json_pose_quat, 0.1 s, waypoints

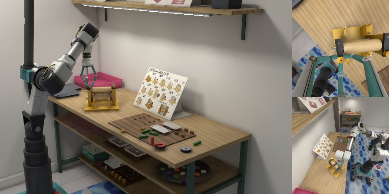R 501 220 970, 0 0 -100, 35 -94 0, 22, tips 0 -16 199, 15 8 200, -17 11 199. Base. Camera -722 -2021 1663, 58 76 -29, 79 -61 -1
{"arm": {"position": [0.501, 0.220, 0.970], "rotation": [0.002, 0.984, 0.180, 0.000], "gripper": 0.022, "thumb": [0.000, -0.016, 0.199], "index": [0.015, 0.008, 0.200], "middle": [-0.017, 0.011, 0.199]}, "base": [0.000, 0.000, 0.000]}

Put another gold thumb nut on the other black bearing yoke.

{"arm": {"position": [0.500, 0.219, 0.971], "rotation": [0.002, 0.961, 0.276, 0.000], "gripper": 0.025, "thumb": [0.000, -0.017, 0.199], "index": [0.016, 0.010, 0.200], "middle": [-0.019, 0.011, 0.199]}, "base": [0.000, -0.001, 0.000]}
